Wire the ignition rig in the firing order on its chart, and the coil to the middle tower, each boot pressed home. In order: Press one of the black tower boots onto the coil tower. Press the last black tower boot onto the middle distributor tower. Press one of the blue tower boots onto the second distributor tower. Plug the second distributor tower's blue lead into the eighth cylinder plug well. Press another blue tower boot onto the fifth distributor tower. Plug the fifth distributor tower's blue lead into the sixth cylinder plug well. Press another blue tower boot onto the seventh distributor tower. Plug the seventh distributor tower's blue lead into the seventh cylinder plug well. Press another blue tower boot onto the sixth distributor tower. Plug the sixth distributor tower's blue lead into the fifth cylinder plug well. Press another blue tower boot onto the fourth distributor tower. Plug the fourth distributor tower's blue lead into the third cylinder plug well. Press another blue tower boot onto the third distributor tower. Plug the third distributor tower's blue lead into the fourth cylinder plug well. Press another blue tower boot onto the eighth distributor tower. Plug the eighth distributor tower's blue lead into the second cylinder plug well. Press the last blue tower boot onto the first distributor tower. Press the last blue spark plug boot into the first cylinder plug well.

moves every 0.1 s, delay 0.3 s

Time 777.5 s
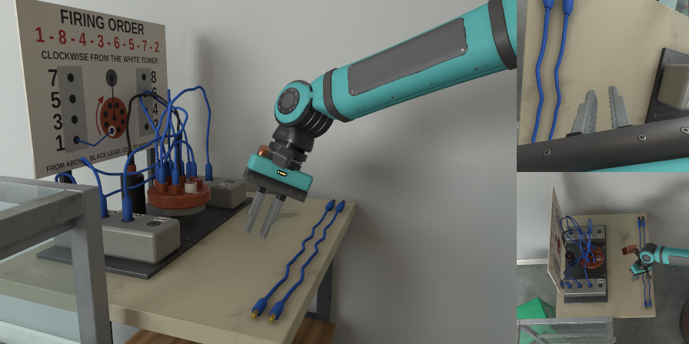C513 R498568424465592483407464497018

R506497452487513486500
R506499457488512487500
R506503466489510489500
R505507478491508493500
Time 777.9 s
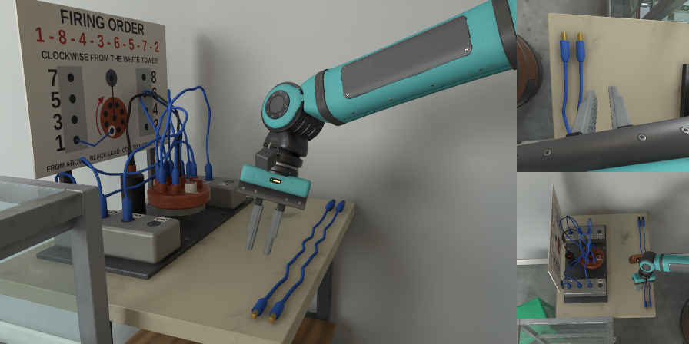C513 R499569408476593473403480517018

R503508488493505495500
R501506495495503497500
R501503498
hold
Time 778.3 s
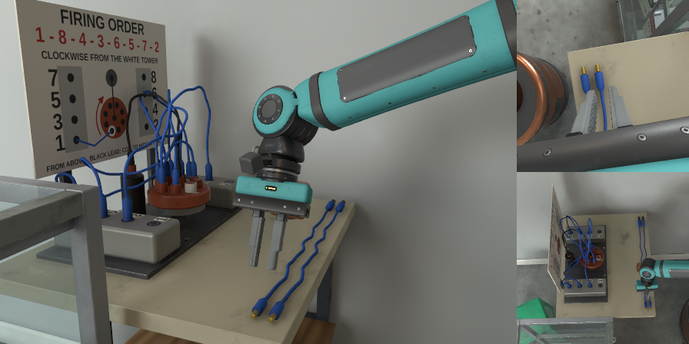C513 R501570396484592464405496531018

R501499499
hold
hold
hold
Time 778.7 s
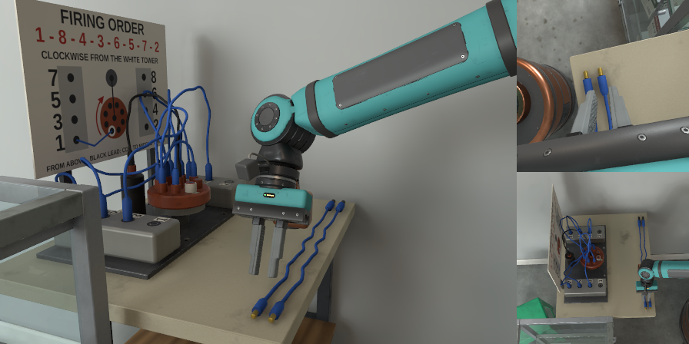C513 R501572395486591460406500534018

R498511493
R496522487501501501500
R496528487
R499523492
R501515497500500500500
R501509499
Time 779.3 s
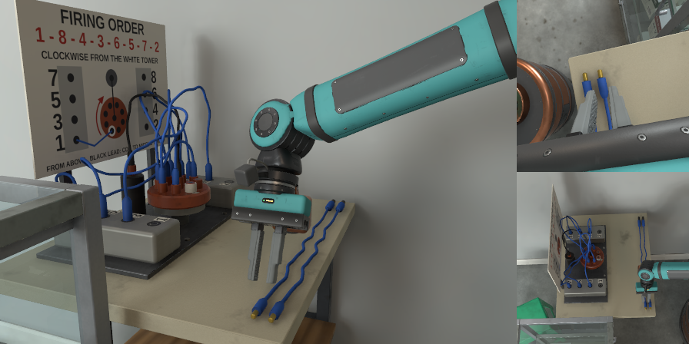C513 R500576393486591460406500534018

hold
hold
hold
R501499499500500500482
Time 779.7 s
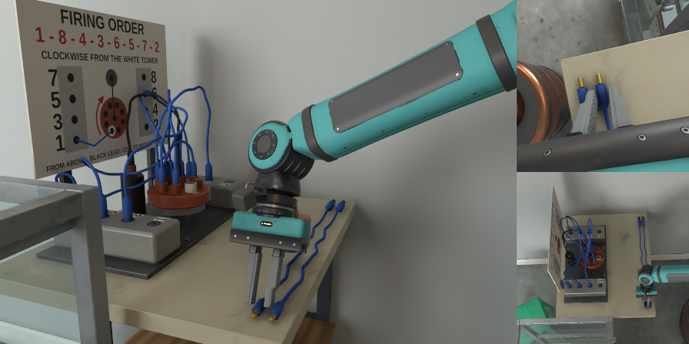C513 R500583391485591461406500535018

hold
hold
hold
hold
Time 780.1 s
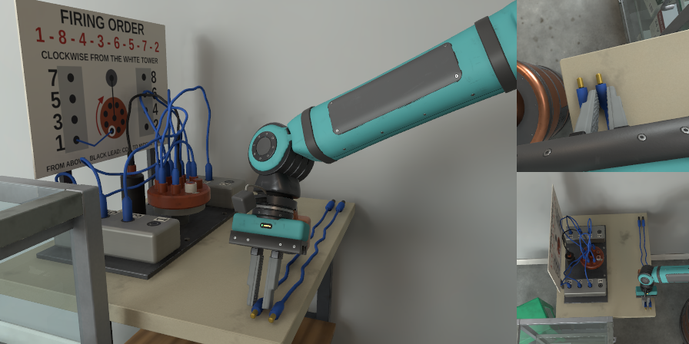C513 R500583391485591460406500535013

hold
R501490501503499500500
R500481504506498500500
R500470509511497501500
R499464514515496501500
R499459519518495502500
R498456523520494502500
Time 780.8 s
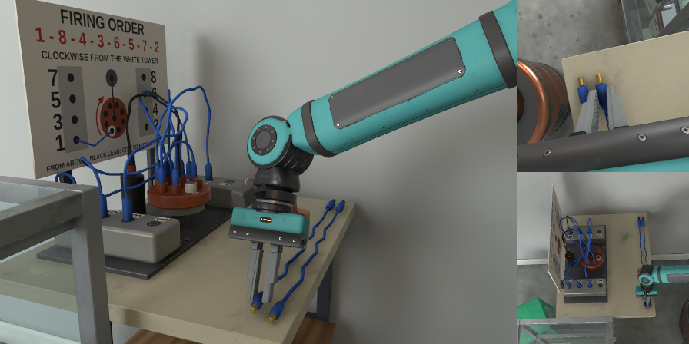C513 R500580392486592464406499533012

R499455525521494502500
R499456525522494501500
R499455522522495502500
R500454519523495502500
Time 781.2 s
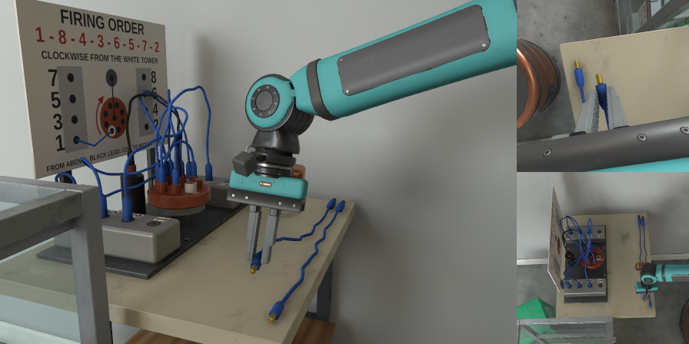C513 R499566399486598483404490526012

R500453515522495503500
R498455515522494503500
R490468527522494502500
R482484543522494500500
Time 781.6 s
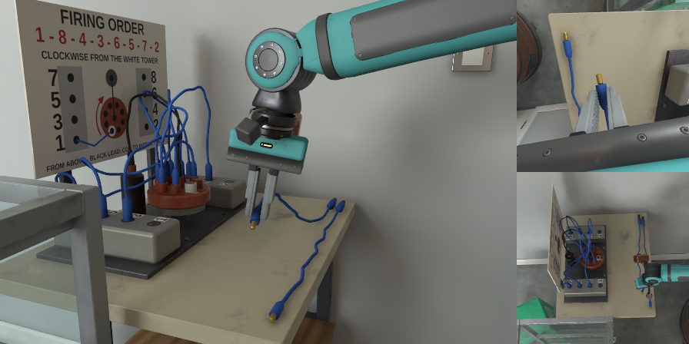C513 R499551407484598508403483516012

R475500556522494498500
R473508561521493497500
R474509561522493497500
R475509560522492497500
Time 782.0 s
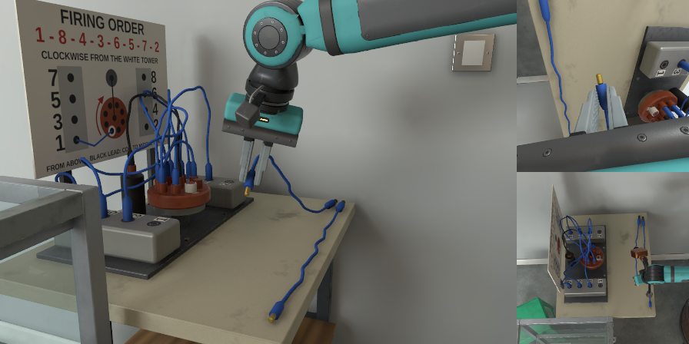C513 R495541417482593532402480504012

R476508558522492498500
R476506556521491498500
R477503553521491499500
R477501551521490499500
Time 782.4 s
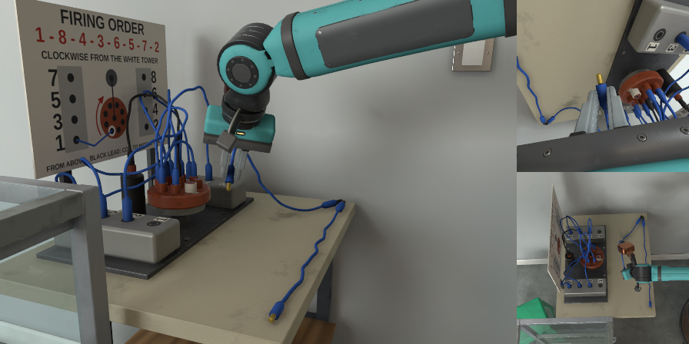C513 R486544438482583552402484491012

R477499549521490500500
R478498548521489500500
R479497547520489501500
R480497545520489502500
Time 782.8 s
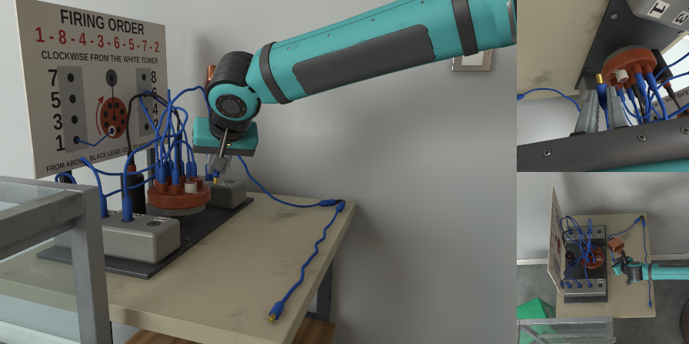C513 R477546457477569569403491477012

R482498537517490502500
R486500529514492502500
R490503521509495502500
R493505516505497502500
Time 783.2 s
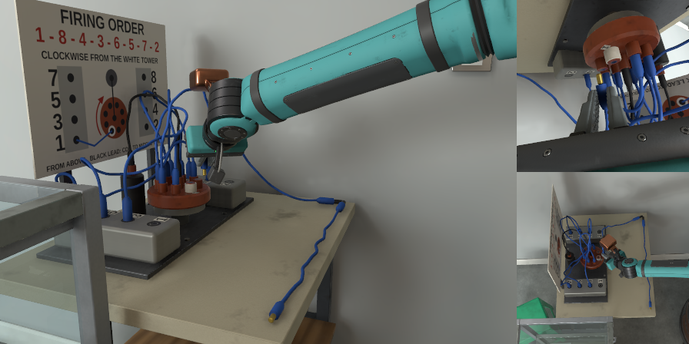C513 R470545473467551579407497463012

R496505510
R499502505501499500500
hold
hold
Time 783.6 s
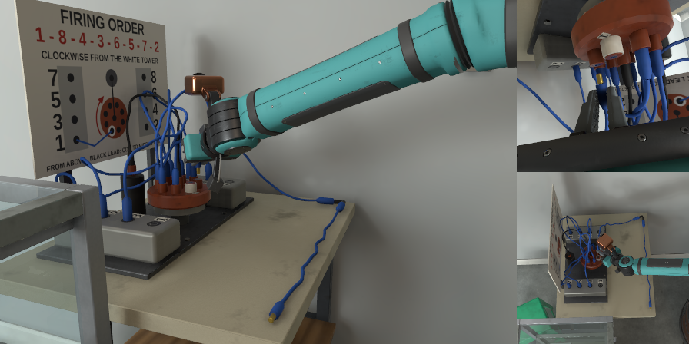C513 R466547481461543582410500457012

R501498499
hold
R501498498
R501499497
R500500497
R500501498
R501502499
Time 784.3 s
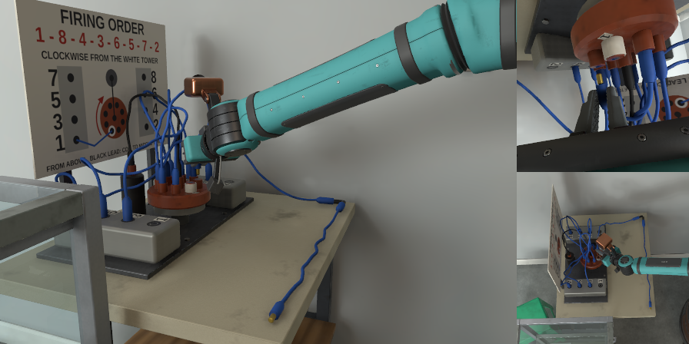C513 R466547482461542582410500457012

R501504499
R501505499
R501505499
R500504500
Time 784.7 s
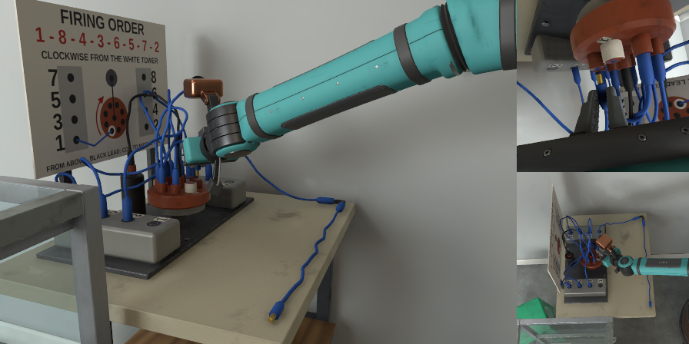C513 R465548481461542582410500457012

hold
R500500498
R501501497
R502502498
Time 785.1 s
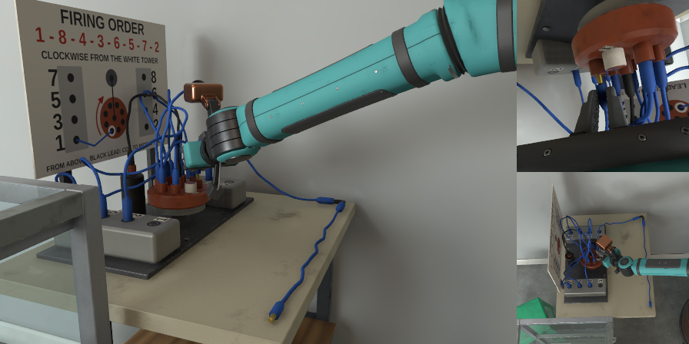C513 R465550481461542582410500457012

R503502500
R502503500
R501504499
R500506499
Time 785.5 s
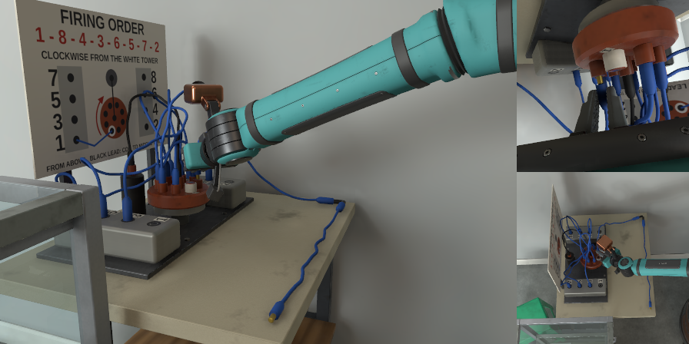C513 R466550481461542582410500457012

R500507499
R500507499
R501509499
R501510499
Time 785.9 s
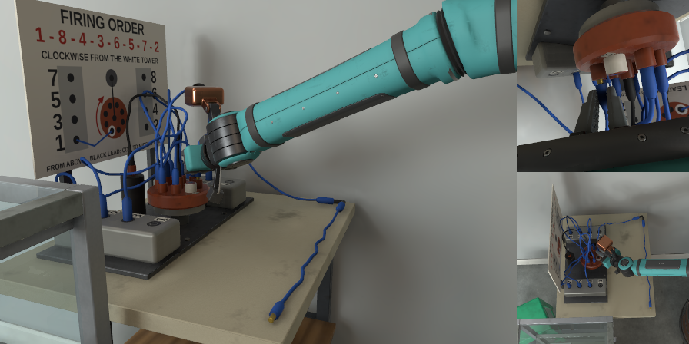C513 R466552481461542582410500457012

R501512499
R501512500
R501513500
R500515500
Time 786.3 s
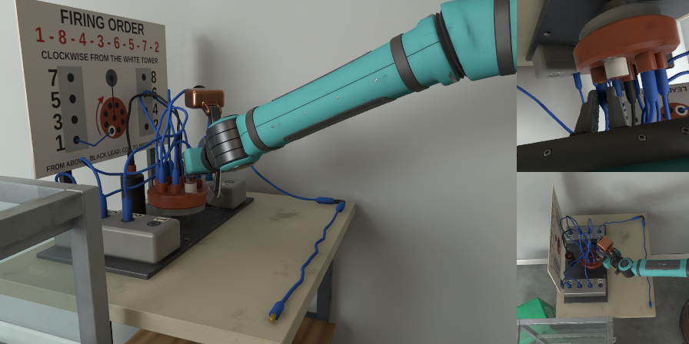C513 R466553481460541582410500457012

R500499499499500499500
hold
hold
hold
